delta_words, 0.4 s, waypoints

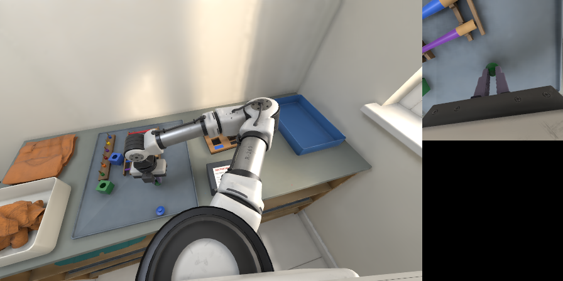R -217 600 279, -1 100 1, 100 1 8, 14. Base. Camera 1462, 0 78 63, 100 0 0

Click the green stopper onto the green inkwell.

R left 64 up 61 near 8 cw 4 close 14
